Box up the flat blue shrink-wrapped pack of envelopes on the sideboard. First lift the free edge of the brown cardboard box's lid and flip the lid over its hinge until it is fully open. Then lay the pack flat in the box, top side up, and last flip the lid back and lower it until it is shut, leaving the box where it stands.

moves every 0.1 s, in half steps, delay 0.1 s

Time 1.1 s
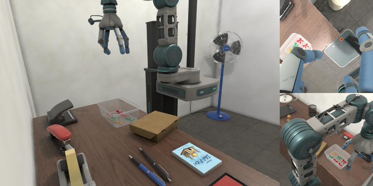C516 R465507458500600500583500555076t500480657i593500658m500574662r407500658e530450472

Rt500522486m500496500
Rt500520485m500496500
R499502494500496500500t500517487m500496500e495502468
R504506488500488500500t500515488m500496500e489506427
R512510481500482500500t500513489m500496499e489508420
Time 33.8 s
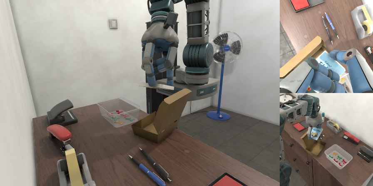C516 R506531374487593466419509557000t500522628i523500661m500482595r410500655e558451449

R497598507
R501574502499502503500
R501540502
R500512500500502500500
hold
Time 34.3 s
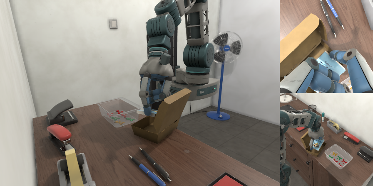C516 R505550375485593466420509560000t500522628i523500661m500482595r410500655e555452444

hold
R502516496
R502530496
R502536496
R503532498
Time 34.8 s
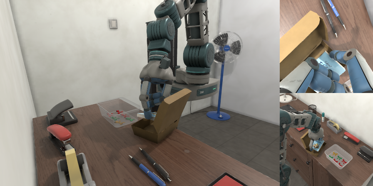C516 R505555375486593466421510560000t500522628i523500661m500482595r410500655e553453442

R503530501
R500526500
R500516500
hold
hold
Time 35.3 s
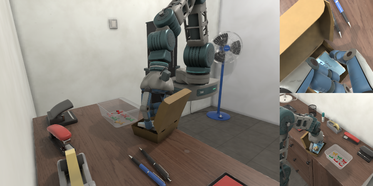C516 R505561374486593466421510560000t500522628i523500661m500482595r410500655e551455439

hold
Ri507500500r501500500
Ri510500502r501500500
Ri514500503r499500500
Ri514500503r499500500
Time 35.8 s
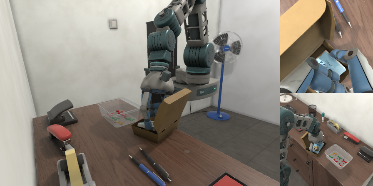C516 R505561374486593466421510560000t500522628i527500661m500482595r410500655e551455439

Ri508500500
Ri506500499
Ri506500499
Ri506500498
Ri506500498
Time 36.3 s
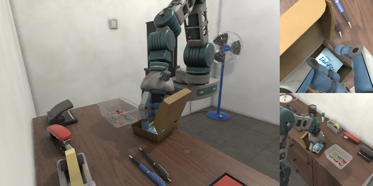C516 R505561374486593466421510560000t500522628i541500662m500482595r409500655e551455439

Ri506500498
Ri507500499
Ri509500499
R500498500i509500499
R498482501i509500499
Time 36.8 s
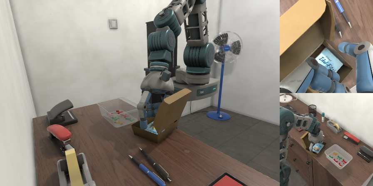C516 R505561374486593466421510560000t500522628i550500660m500482595r409500655e551455439

R496460500i510500499
R495434496502500499500i510500498
R497416488506500499500i510500498
R508404474511502498500
R517398459513502499500
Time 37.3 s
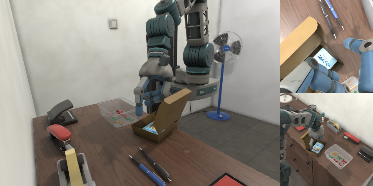C516 R505548374486594468421509560000t500522628i564500658m500482595r409500655e554453443

R526402447515502498500
R534418440515502498500
R550462432515502498500
R562506428513502499500
R552540443
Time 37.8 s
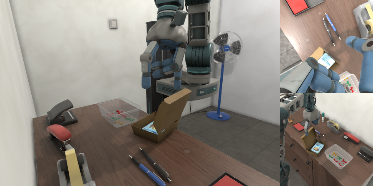C516 R512526360487597480422503563000t500522628i568500658m500482595r409500655e556455436

R530550468503502501500
R497538502
R469520526500500500500
R449502540
R447494544
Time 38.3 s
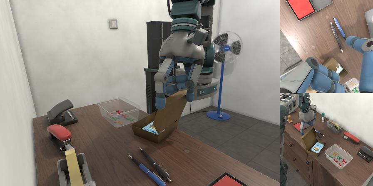C516 R517536355487598484423500564000t500522628i568500658m500482595r409500655e556458429

R448500545
R447508544
R449520540
R453530538
R458540535
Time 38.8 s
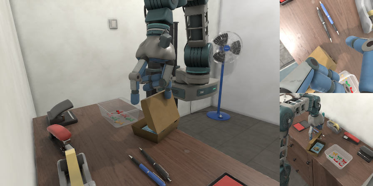C516 R503537366487598484423500563000t500522628i568500658m500482595r409500655e551456434

R463548532
R472554524
R478558518
R487552513
R494540506
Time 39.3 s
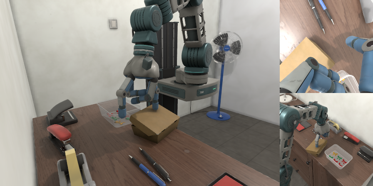C516 R493552374487598484423500563000t500522628i568500658m500482595r409500655e544458434

R499522503
hold
hold
hold
R500470500t500478517i481500500m500526547r549500501
R497436502t500442529i493500500m500569561r545500500
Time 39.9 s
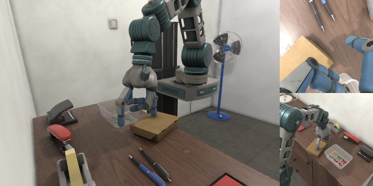C516 R493556375487598484423500564000t500522628i568500658m500482595r410500655e543458433

R489404509t500416528i507500500m500583561r517500501
R482394516t500418512i527500499m500591547r477500499
R478406518t500439503i529500501m500568511r464500502
R482428516t500466498
R489462509t500484498i514500499m500525497r482500498e491494512
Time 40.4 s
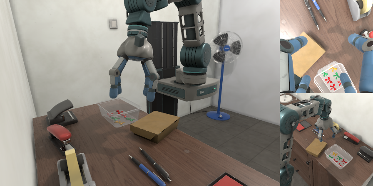C516 R490533377487598484423500563126t500424660i579500658m500569660r424500659e546454440

R495488503t500493498r491500498
hold
hold
hold
hold
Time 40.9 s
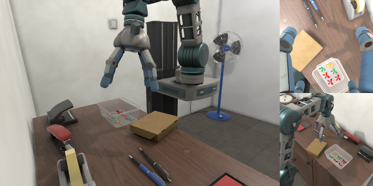C516 R488529379487598484423500563160t500407657i593500658m500593658r407500657e545454441

hold
hold
hold
hold
hold
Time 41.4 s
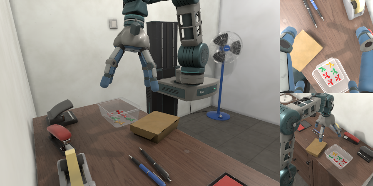C516 R488529379487598484423500563160t500407657i593500657m500593658r407500657e545454441

hold
hold
hold
hold
hold
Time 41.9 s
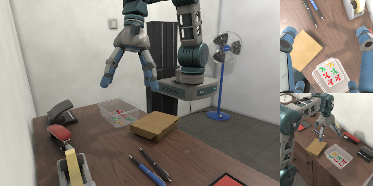C516 R488529379487598484423500563160t500407657i593500657m500593658r407500657e545454441

done
